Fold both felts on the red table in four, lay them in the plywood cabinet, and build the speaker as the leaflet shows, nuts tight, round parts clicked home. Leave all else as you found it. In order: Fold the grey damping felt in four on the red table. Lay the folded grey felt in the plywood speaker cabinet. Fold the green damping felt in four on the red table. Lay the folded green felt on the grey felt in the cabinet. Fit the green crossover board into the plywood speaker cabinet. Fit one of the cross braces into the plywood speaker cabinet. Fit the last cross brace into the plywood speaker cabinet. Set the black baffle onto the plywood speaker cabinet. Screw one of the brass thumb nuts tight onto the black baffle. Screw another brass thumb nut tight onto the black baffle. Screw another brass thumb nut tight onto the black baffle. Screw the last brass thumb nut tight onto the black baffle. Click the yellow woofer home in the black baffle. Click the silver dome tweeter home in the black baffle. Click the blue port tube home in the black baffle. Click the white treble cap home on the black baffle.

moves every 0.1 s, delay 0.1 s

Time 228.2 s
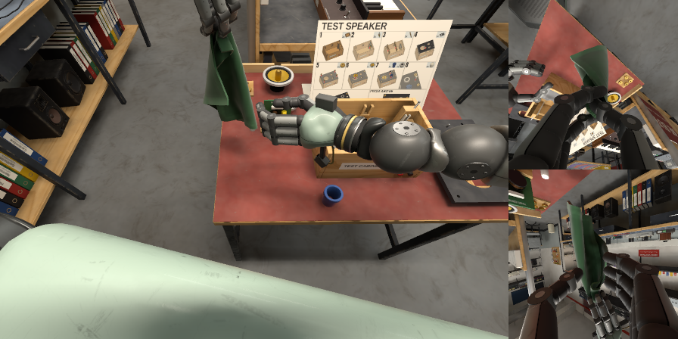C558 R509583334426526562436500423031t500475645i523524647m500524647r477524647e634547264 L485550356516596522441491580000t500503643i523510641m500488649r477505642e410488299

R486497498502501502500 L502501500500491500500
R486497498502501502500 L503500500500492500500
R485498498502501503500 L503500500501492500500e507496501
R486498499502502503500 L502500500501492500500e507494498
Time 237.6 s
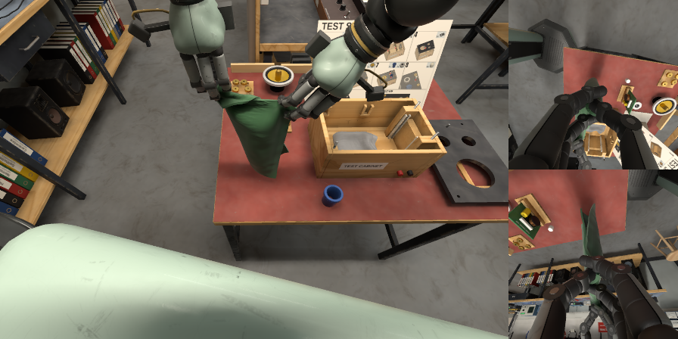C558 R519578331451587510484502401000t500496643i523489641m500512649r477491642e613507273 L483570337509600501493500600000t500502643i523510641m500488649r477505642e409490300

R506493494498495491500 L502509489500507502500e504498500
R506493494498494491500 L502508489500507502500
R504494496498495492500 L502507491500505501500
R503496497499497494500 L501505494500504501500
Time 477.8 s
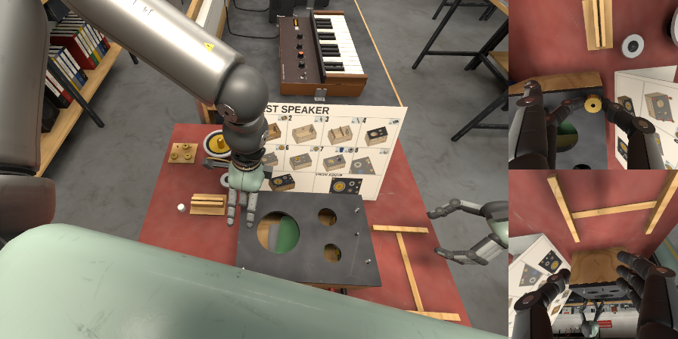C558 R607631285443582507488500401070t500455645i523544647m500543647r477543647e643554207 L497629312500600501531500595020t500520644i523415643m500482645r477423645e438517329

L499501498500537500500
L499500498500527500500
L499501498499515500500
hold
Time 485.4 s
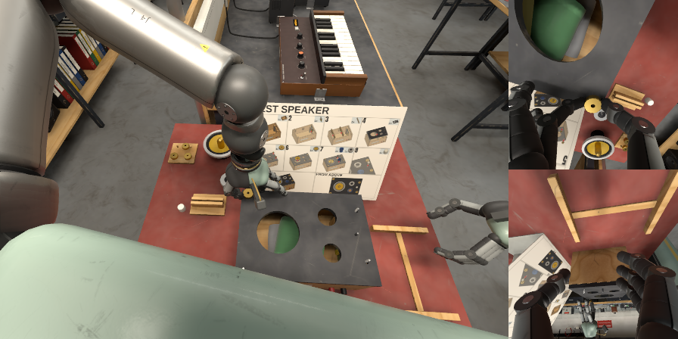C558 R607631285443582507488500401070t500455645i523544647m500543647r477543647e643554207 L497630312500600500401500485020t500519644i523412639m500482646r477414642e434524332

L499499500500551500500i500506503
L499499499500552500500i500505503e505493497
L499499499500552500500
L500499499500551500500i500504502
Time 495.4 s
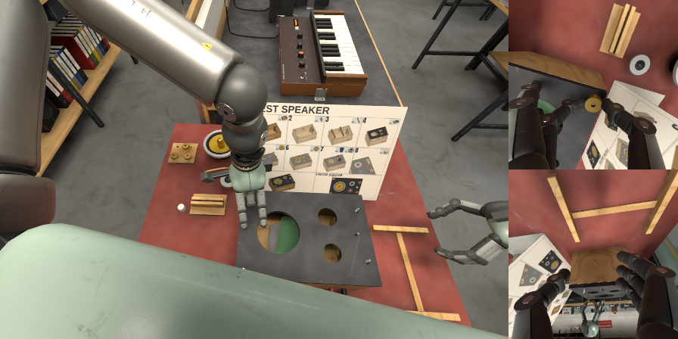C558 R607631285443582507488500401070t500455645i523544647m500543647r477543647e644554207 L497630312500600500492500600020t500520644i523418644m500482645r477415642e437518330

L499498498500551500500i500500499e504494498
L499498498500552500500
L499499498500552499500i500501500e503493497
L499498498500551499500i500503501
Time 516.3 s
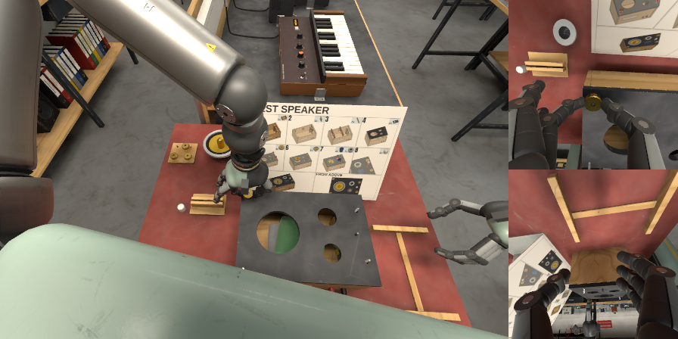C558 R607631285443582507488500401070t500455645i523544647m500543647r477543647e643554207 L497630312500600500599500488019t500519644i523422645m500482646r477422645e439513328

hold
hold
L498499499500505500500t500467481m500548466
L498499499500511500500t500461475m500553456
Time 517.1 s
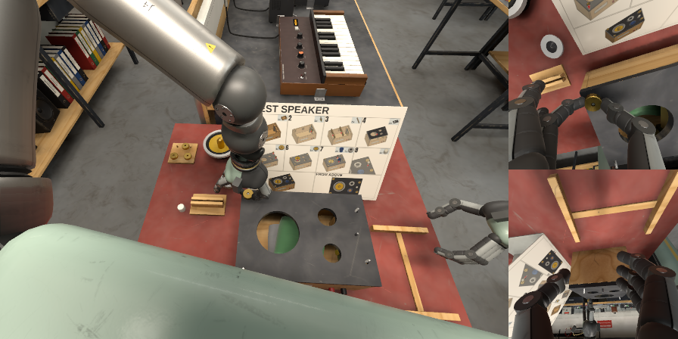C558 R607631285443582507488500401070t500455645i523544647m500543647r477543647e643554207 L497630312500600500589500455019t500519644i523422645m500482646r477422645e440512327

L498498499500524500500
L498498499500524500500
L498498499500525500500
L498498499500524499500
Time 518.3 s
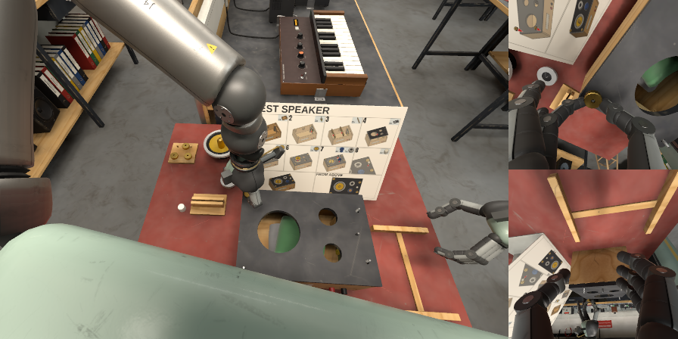C558 R608631285443582507488500401070t500455645i523544647m500543647r477543647e644554207 L496630312500600500546500411017t500518643i523422645m500483646r477422645e441510326

L501498500500509499500
L501498500500509499500
L501498500500506499500
hold
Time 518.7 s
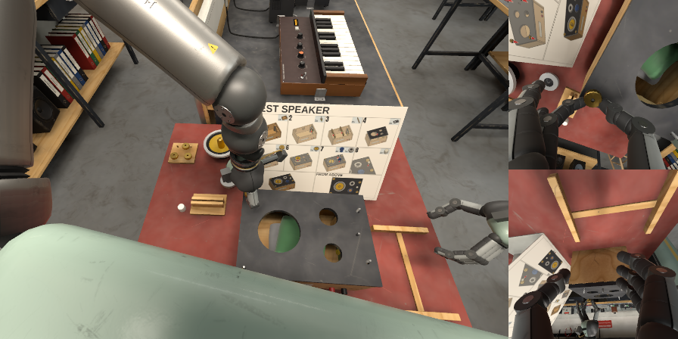C558 R608630285443582507488500401070t500455645i523544647m500543647r477543647e644554207 L496630312499600500534500406016t500517643i523422645m500483646r477422645e442508325

hold
Lt500471484m500545469
L500498500t500490496m500518493
Lt500501500m500500501
L499497499
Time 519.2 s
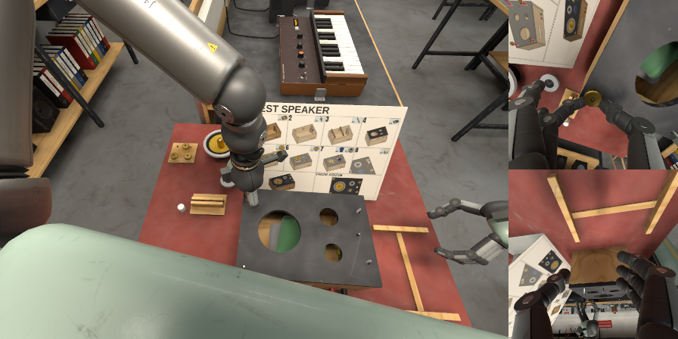C558 R607630285443582507488500401070t500455645i523544647m500543647r477543647e644554207 L496630312500600500533500406017t500518643i523422645m500482646r477422645e442508325

L499494499t500501500m500500499
L499491499m500501499
L498486499t500503500m500499499
L496481500t500507501i500492496m500493500r500492496
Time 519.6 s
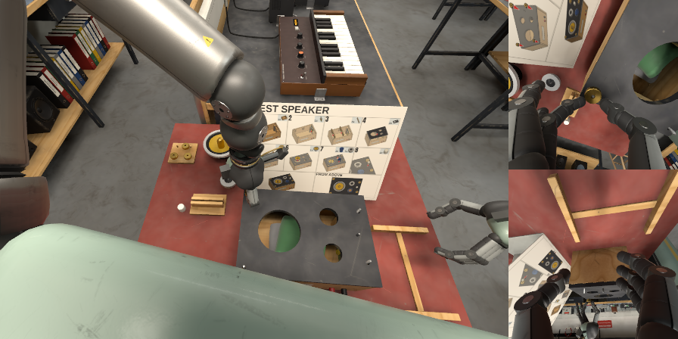C558 R607630285443582507488500401070t500455645i523544647m500543647r477543647e643554207 L496627312500600500533500406020t500519643i523422645m500481646r477422645e440507324

L493478502t500509501i500484491m500492500r500486493
L492479502t500507501i500483490m500493500r500486492
L494487501t500505501i500485490r500487491
L498495500i500490492r500489491
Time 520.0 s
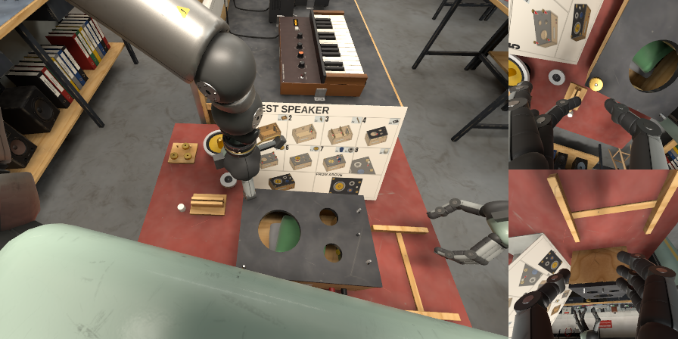C558 R607630285443582507488500401070t500455645i523544647m500543647r477543647e644554207 L494618313500600500533500406036t500527644i523407636m500473646r477409638e434502321

Li500494495r500491493
Li500496497
L497500500
L489500505500501500500i500499499e493499498
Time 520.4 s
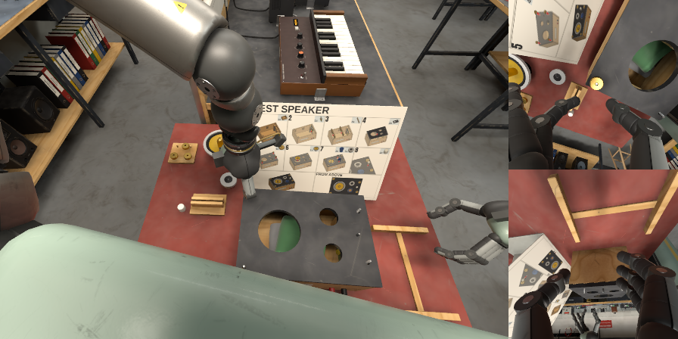C558 R607631285443582507488500401070t500455645i523544647m500543647r477543647e643554207 L494618313500600500533500406039t500529645i523398630m500472646r477398630e434501320

L480500511e482501498
L470500519500502500500e464515502
L463500524500503500500e451527504
L461501525500504500500e453525500
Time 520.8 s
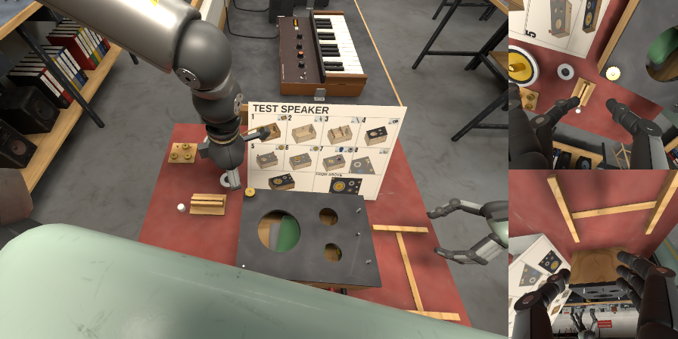C558 R607631285443582507488500401070t500455645i523544647m500543647r477543647e643554208 L484618320500600500531500405039t500529645i523398629m500472646r477398629e424504320

L463501524500504500500e459522496
L467502521e467519494
L471502519501498501500
L475502519501491501500
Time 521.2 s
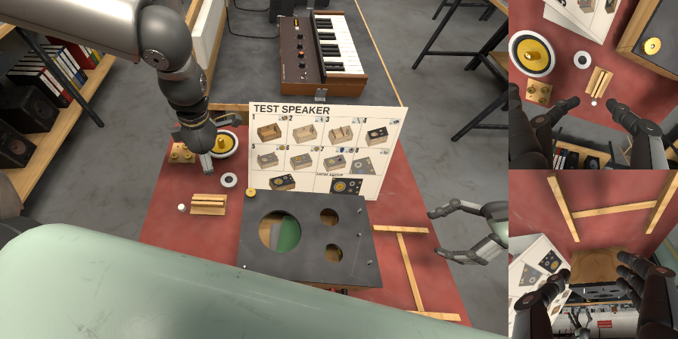C558 R608630285443582507488500401070t500455645i523544647m500543647r477543647e644554207 L470619330500600499527499404039t500529645i523398629m500472646r477398629e405514318

L477503518500484500500
L477504517500482500500
L478505516501482501500
L479506516501481501500
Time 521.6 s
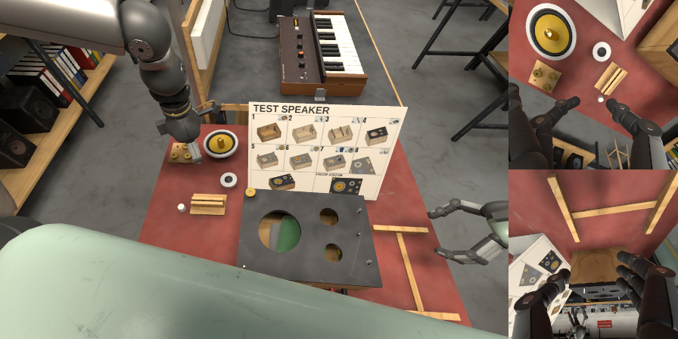C558 R608630285443582507488500401070t500455645i523544647m500543647r477543647e644554207 L460621339500600499548499412039t500529645i523398629m500472646r477398629e397518315

L480507515500481500500
L481507515500482500500
L482508515501482500500
L483508514501482500500e492516500
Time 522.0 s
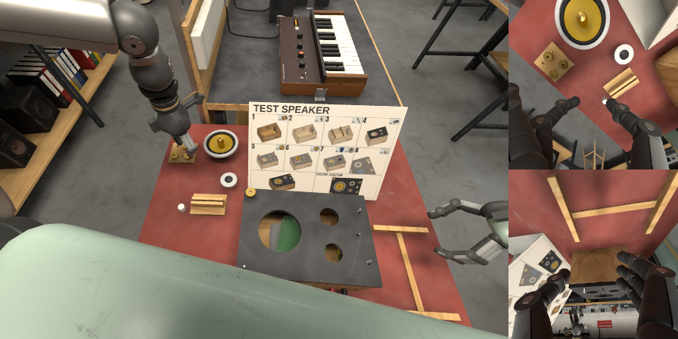C558 R608630285443582507488500401070t500455645i523544647m500543647r477543647e644554207 L451624346500600499571500429039t500529645i523398629m500472646r477398629e392522314

L484509513500482500500
L484510512500482500500
L485510512501482500500
L486510512501482500500
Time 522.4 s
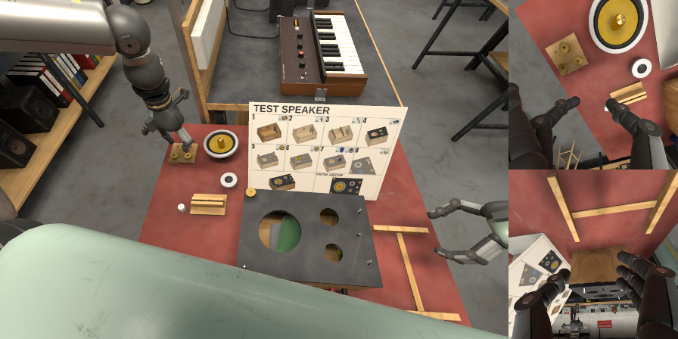C558 R608630285443582507488500401070t500455645i523544647m500543647r477543647e644554207 L445628352500600499587499451039t500529645i523398629m500472646r477398629e389528313

L487511511501482500500
L487511510500482500500
L488512509500482500500
L488512510501482501500
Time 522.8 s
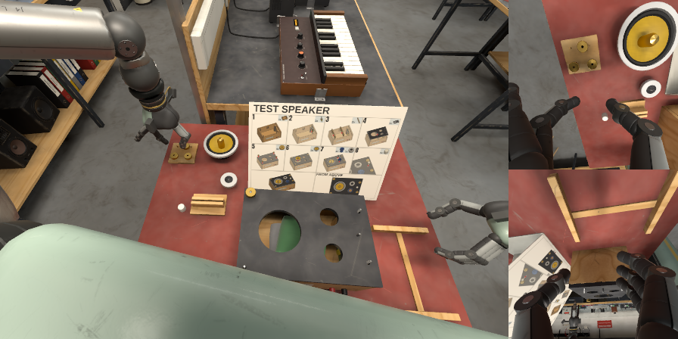C558 R608630285443582507488500401070t500455645i523544647m500543647r477543647e644554207 L439633357501600499597499477039t500529645i523398629m500472646r477398629e388532314

L488512509501481501500e499514503
L490513508501482500500
L489515507500482500500
L490516507500482500500
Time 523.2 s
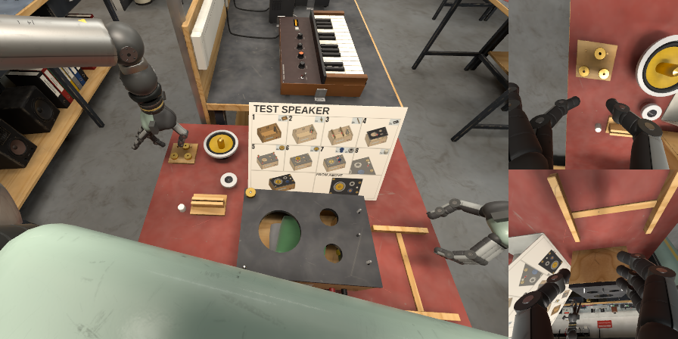C558 R608631285443582507488500401070t500455645i523544647m500543647r477543647e644554207 L434640361500600500600500505039t500529645i523398629m500472646r477398629e387537314

L491517506501482500500
L492518506501482500500
L492519505500482500500
L493521505500482500500e502518504
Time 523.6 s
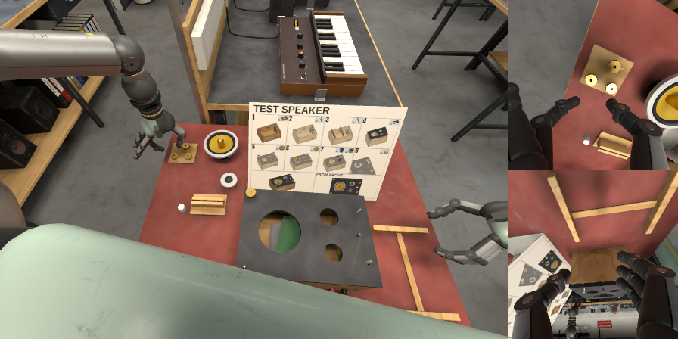C558 R608631285443582507488500401070t500455645i523544647m500543647r477543647e644554207 L431648364500600500595500533039t500529645i523398629m500472646r477398629e387541315

L493521505501483500500
L494518503501485500500
L496512502501489500500
L498506500
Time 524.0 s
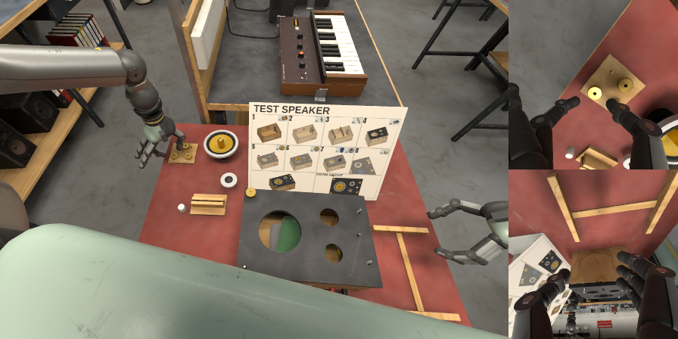C558 R608631285443582507488500401070t500455645i523544647m500543647r477543647e644554207 L428656366500600500584500554039t500529645i523398629m500472646r477398629e388548316

L499501499500499500500
L500499499
hold
hold
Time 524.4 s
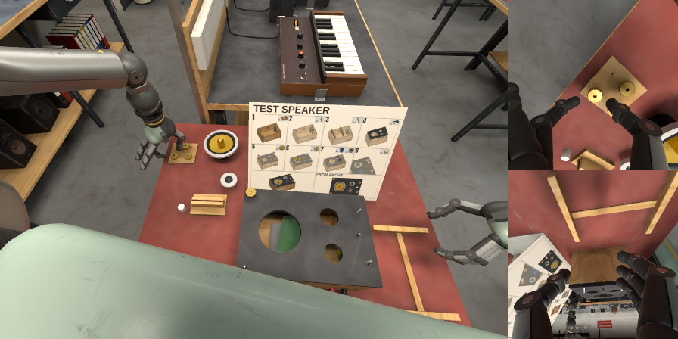C558 R608631285443582507488500401070t500455645i523544647m500543647r477543647e644554207 L428657367500600500583500556039t500529645i523398629m500472646r477398629e388549317

hold
L499499499500496500500
L500500499500492500500
L500500499501487500500
L500500500501483500500
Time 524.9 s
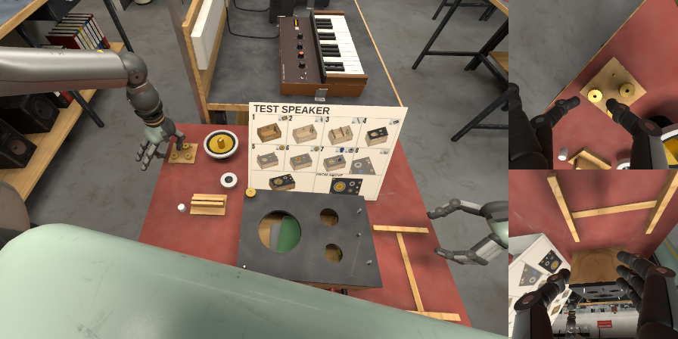C558 R608631285443582507488500401070t500455645i523544647m500543647r477543647e644554207 L428657367500600500579500561039t500529645i523398629m500472646r477398629e388549317

L500500499500482500500
L500500500500482500500
L500500500500482500500
L500500499500482500500
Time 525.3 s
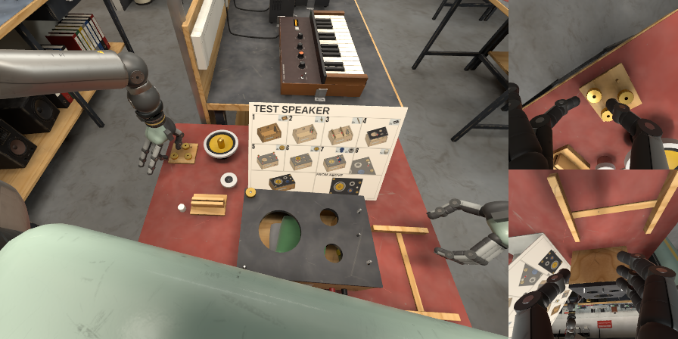C558 R608631285443582507488500401070t500455645i523544647m500543647r477543647e644554207 L428657367500600500560500580039t500529645i523398629m500472646r477398629e388550317

L500500499500482500500
L500500499501482500500
L500500499501482500500
L500500499500482500500
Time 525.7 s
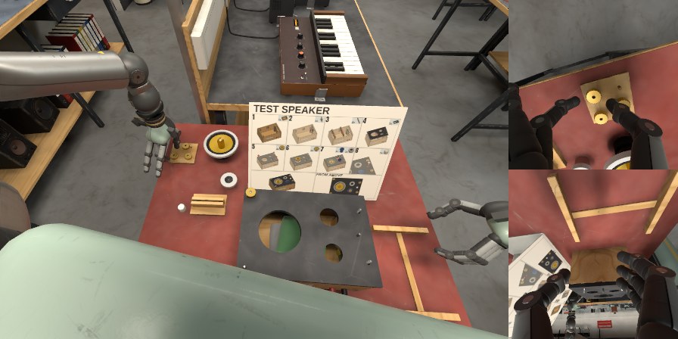C558 R608631285443582507488500401070t500455645i523544647m500543647r477543647e644554207 L428658367500600500536500593039t500529645i523398629m500472646r477398629e387552316

L500500500500482500500
L500499500500482500500
L500500499500482500500e502500501
L500500499500482500500
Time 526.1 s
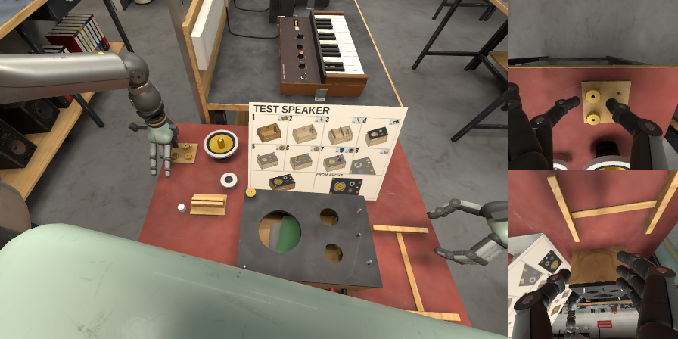C558 R608631285443582507488500401070t500455645i523544647m500543647r477543647e644554207 L428658367500600500509500600039t500529645i523398629m500472646r477398629e387553316

L500499499500485500500
L500499499501490500500
L499500499500495500500
hold
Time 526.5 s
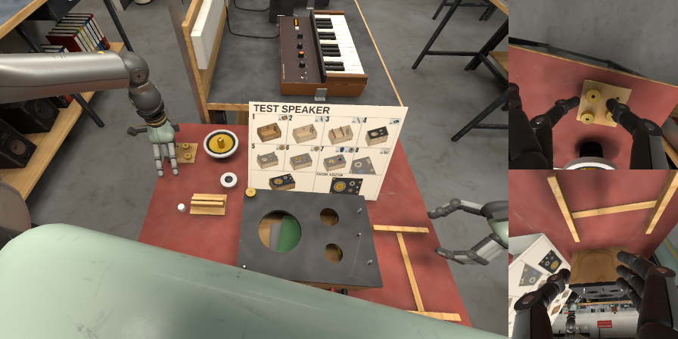C558 R608630285443582507488500401070t500455645i523544647m500543647r477543647e644554207 L429658367500600500487500599039t500529645i523398629m500472646r477398629e387553316

hold
hold
L499502499
L499505499
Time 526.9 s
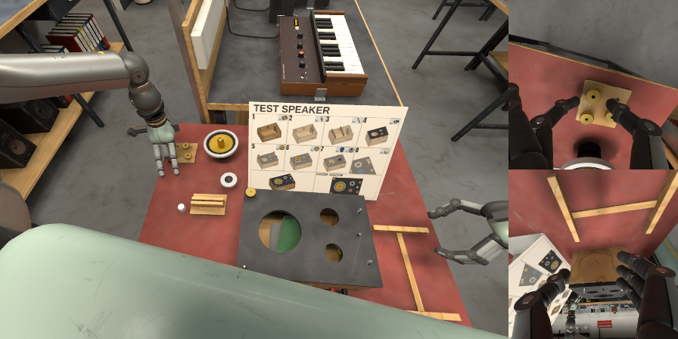C558 R608630285443582507488500401070t500455645i523544647m500543647r477543647e644554207 L429658367500600500485500599039t500529645i523398629m500472646r477398629e387553316

L498508499
L498510500
L499509500
L500506499
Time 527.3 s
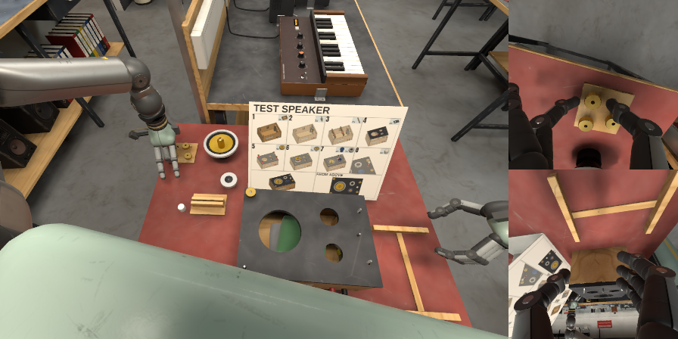C558 R608630285443582507488500401070t500455645i523544647m500543647r477543647e644554207 L428662367500600500485500599039t500529645i523398629m500472646r477398629e388555317

hold
L499500499
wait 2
Lt500499500m500501500
Lt500495500m500505500
Lt500492500m500508500
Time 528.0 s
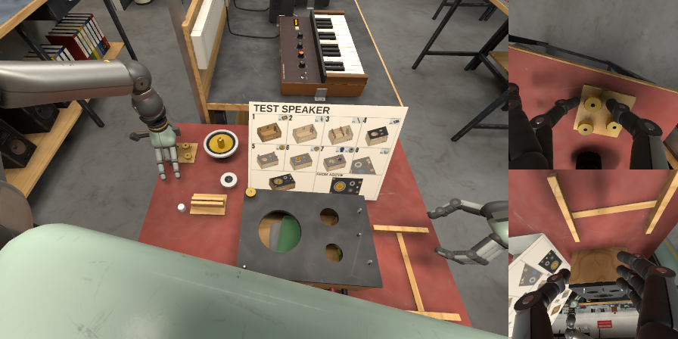C558 R608630285443582507488500401070t500455645i523544647m500543647r477543647e644554207 L428663367500600500486500599039t500529645i523398629m500472646r477398629e388555317

Lt500489500m500511500
Lt500498499m500504499
Lt500492497i500504503m500513495r500503503
Lt500485494i500506505m500524489r500506505
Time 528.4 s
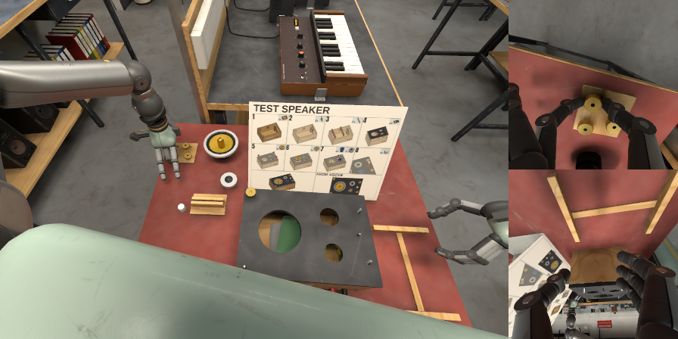C558 R608630285443582507488500401070t500455645i523544647m500543647r477543647e644554207 L428663367500600500485500599024t500522645i523398629m500479647r477398629e388555317

Lt500480492i500506505m500529486r500506505
Li500506505m500528487r500506505
Lt500480492i500506505m500528487r500506505
Li500507505r500507505
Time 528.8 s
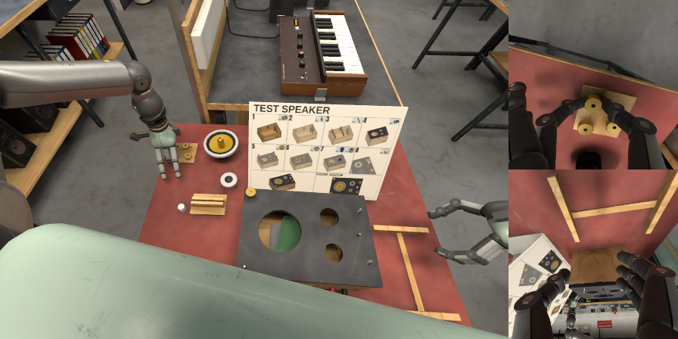C558 R608630285443582507488500401070t500455645i523544647m500543647r477543647e644554207 L428663367500600500485500599021t500520644i523404635m500482645r477404635e388555317

Li500507504
Li500507504
Li500507504r500504502
L500496499i500507504r500504503
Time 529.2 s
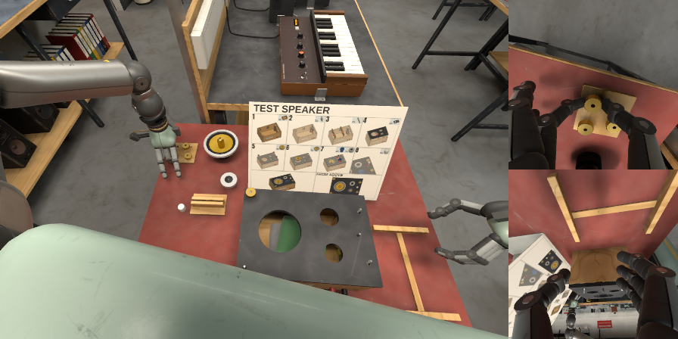C558 R608630285443582507488500401070t500455645i523544647m500543647r477543647e644554207 L428663367500600500485500599020t500520644i523413640m500482645r477411640e388555317

L500493499i500507503r500505503
L500491499
L499491499i500503501r500500499
L499488500r500500499
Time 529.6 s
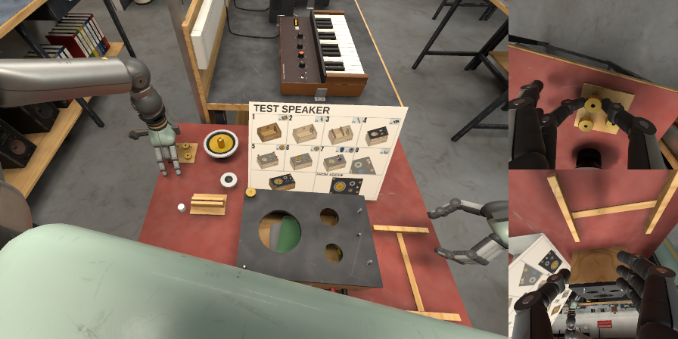C558 R608630285443582507488500401070t500455645i523544647m500543647r477543647e644554207 L428661367500600500485500599020t500520644i523421644m500482645r477416643e388555317

L500486500i500501501r500502501
L500482499r500505503
L499481499
L499487499
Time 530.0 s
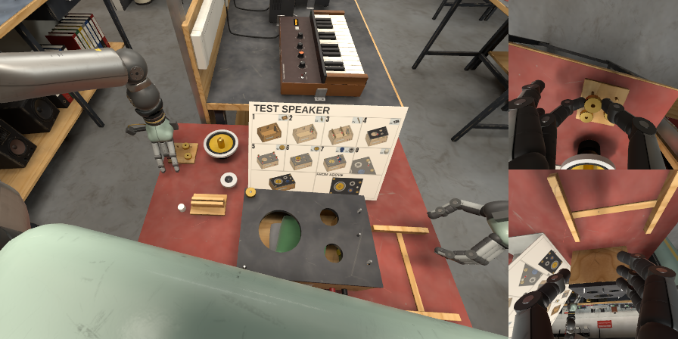C558 R608630285443582507488500401070t500455645i523544647m500543647r477543647e644554207 L428655367500600500486500599020t500520644i523422645m500482645r477418643e387552316

L500495499
hold
hold
hold
